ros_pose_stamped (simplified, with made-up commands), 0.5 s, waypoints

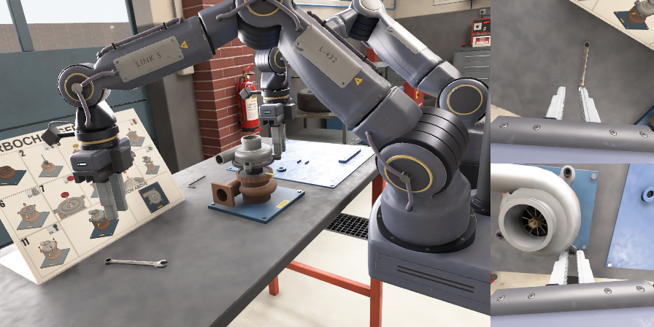R 428 51 137, 0 0 -100, 17 -99 0, 14. L 509 481 138, 0 -1 -100, 43 -90 1, 22. Base. Camera -55 775 394, 61 -73 -32, -78 -61 -10
right_pose: {position: {x: 0.4279, y: 0.0512, z: 0.1375}, orientation: {x: 0.996, y: 0.087, z: -0.002, w: 0.001}}
right_gripper: {position: 0.0136}
left_pose: {position: {x: 0.5091, y: 0.4805, z: 0.1382}, orientation: {x: 0.975, y: 0.222, z: 0.000, w: 0.003}}
left_gripper: {position: 0.0219}
base: {forward: 0.0000, left: 0.0000, turn_left: 0.000}

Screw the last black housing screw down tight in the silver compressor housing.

right_pose: {position: {x: 0.4334, y: 0.0451, z: 0.1371}, orientation: {x: 0.786, y: 0.618, z: 0.000, w: -0.002}}
left_pose: {position: {x: 0.5091, y: 0.4804, z: 0.1382}, orientation: {x: 0.975, y: 0.222, z: 0.000, w: 0.003}}
base: {forward: -0.0001, left: -0.0001, turn_left: 0.000}
